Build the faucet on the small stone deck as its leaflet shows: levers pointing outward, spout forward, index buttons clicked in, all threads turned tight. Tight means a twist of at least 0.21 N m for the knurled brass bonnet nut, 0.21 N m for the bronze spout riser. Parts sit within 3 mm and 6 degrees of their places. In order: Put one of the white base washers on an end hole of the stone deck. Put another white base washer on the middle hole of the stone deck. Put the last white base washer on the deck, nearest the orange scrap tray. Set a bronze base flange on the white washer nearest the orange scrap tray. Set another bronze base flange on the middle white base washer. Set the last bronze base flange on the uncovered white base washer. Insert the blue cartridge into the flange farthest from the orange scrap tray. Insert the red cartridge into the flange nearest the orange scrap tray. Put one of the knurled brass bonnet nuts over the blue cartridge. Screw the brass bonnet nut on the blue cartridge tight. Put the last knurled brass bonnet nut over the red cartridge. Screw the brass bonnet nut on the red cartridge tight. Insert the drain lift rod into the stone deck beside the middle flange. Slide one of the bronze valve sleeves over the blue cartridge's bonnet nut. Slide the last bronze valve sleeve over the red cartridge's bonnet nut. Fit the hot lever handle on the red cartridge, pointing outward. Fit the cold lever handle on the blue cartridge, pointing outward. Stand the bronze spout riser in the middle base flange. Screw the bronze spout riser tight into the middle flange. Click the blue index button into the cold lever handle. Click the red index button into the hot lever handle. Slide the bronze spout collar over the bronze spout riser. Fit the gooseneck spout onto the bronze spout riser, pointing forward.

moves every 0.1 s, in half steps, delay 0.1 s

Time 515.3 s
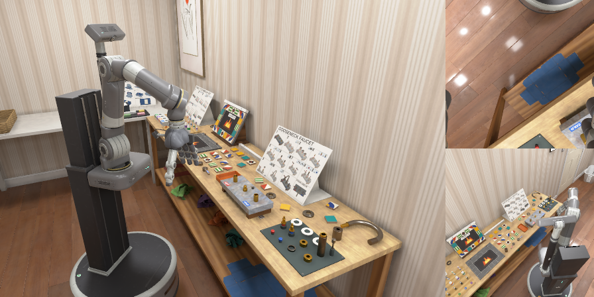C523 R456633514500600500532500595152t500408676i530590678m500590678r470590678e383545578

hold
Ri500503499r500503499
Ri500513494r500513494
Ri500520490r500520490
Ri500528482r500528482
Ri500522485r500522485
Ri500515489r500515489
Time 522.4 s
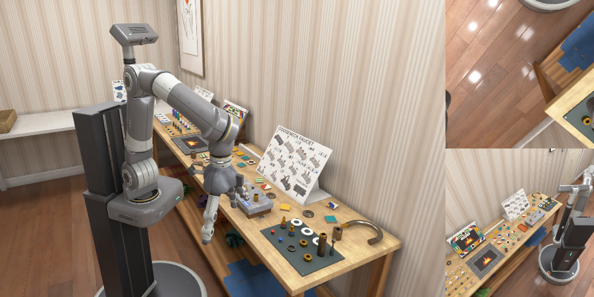C523 R498633435500600500546500589152t500408676i530621660m500589678r470621660e431546506

R584490550500540500500t500510499m500489499
R589490551500540500500t500508499m500490499
R589492554500540500500t500507500m500489500
R589494554499540499500t500507500m500488500
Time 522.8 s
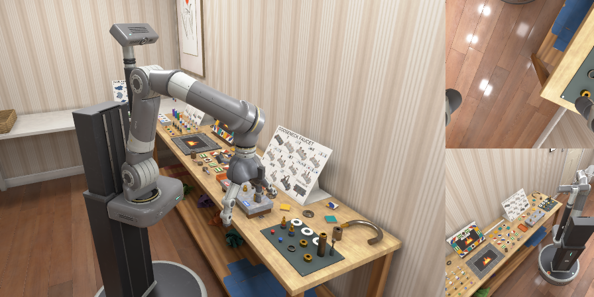C523 R516631445500600500569500572130t500421676i530620661m500575678r470620661e438547505

R589494554500540497500t500507500m500488500
R590498552500540497500t500507500m500488500
R590500552501542499500t500508500m500488500
R590502552501542499500t500508499m500488500
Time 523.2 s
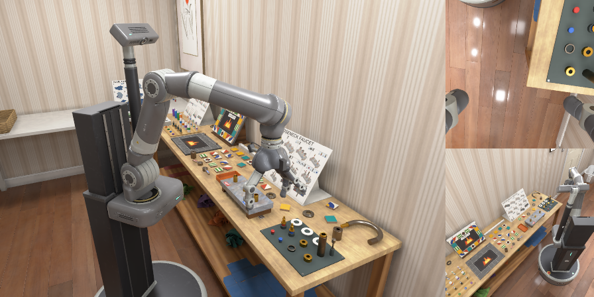C523 R536630457500600499588500547108t500429676i530620661m500560678r470620661e449551504

R587506553500540497500t500509499m500488497
R586518551500538497500t500509500m500488492
R584530550501538499500t500509500m500488487
R580548546500536500500t500510500m500495492
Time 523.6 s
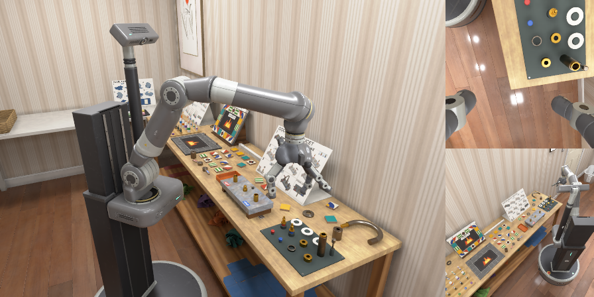C523 R555631469500600500599500517084t500438676i530620661m500545675r470620661e463558504

R570562542499532499500t500510500m500496493
R561572537500528497500t500510497
R557578533500526497500t500512490m500498497
R554584530500526497500t500512486
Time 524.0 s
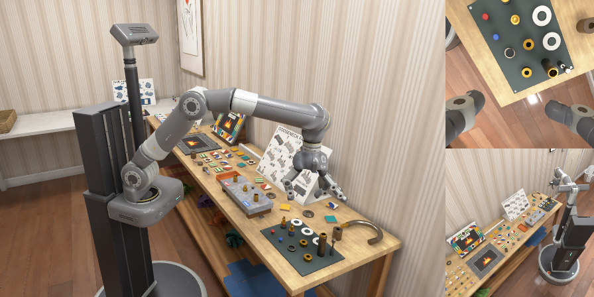C523 R571644479500600500600500491065t500449675i530620661m500537664r470620661e477567506

R554584530500524497500t500509495m500495498
R552582529500524497500t500510501i500501499m500484494r500501499
R551582527500524497500t500499501i500505496m500501500r500504496
R544570523500518497500t500501495m500503501
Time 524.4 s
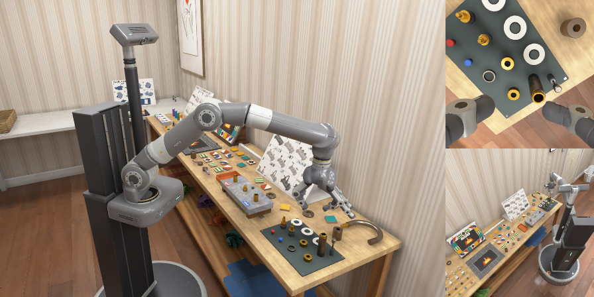C523 R584663486500600500596500472046t500462667i530620661m500531661r470620661e489579508

R532552518501514499500t500497495i500505496m500509503r500505496
R516526509t500497497i500504496
R504508501500502497500t500498498i500502498r500505496
Rr500504496
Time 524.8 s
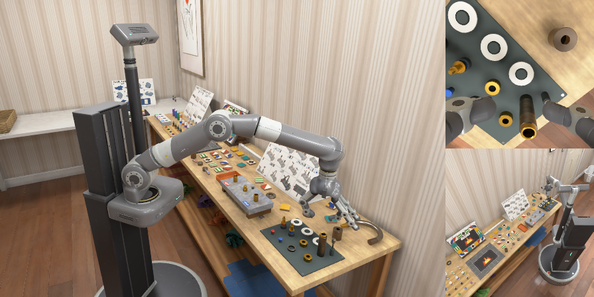C523 R591675490500600500592500461050t500462662i530623658m500535663r470621660e496588510

R499498499m500501500
hold
hold
R501516499
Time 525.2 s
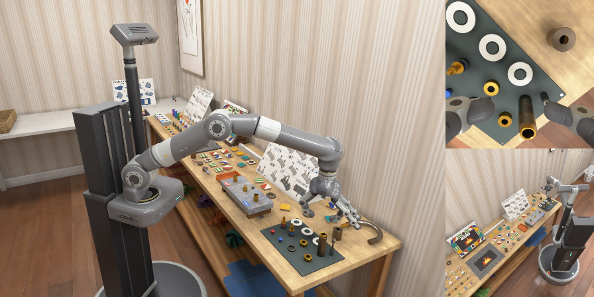C523 R591674490501600500592499461052t500461661i530625657m500536663r470624657e495587510

R504536498
R503556500
R503564500
R500558500
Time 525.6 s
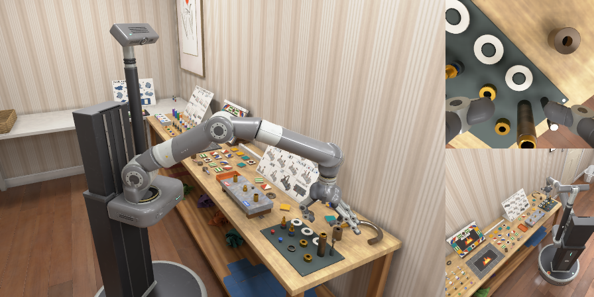C523 R592682490501600500592499461052t500461661i530625657m500536663r470625657e497590510

R500542500
R500520500
hold
hold
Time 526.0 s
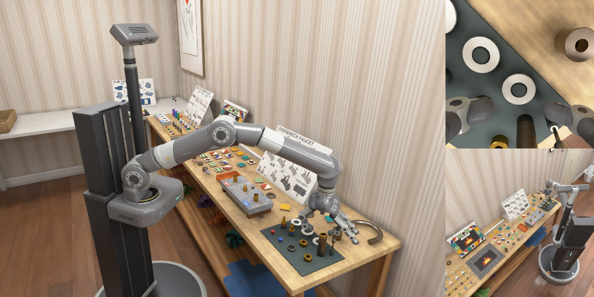C523 R592691490501600500592499461052t500461661i530625657m500536663r470625657e499593509

hold
hold
R499510499
R500524497
R500540497
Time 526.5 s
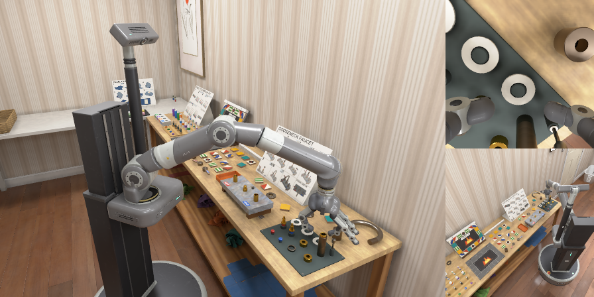C523 R592692490501600500592499461052t500461661i530625657m500536663r470625657e499593509

R501548499
R500542500
R500530500
R499514501
